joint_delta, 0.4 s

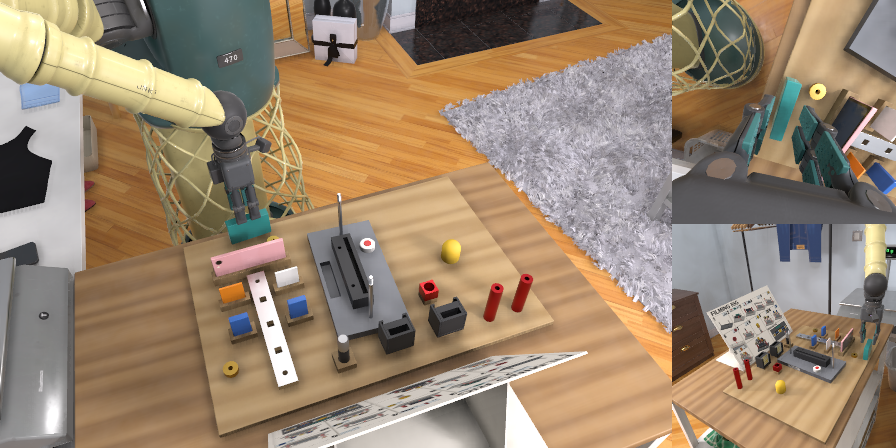R joints 128 33 37 142 -92 -48 15, 451 -127 101, 0 0 -100, 99 -17 0, 36. Torso joints 655. Base. Camera 1250 -379 894, -59 35 -73, 55 84 -4

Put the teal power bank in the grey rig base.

R473484487493456511527500 B500500500
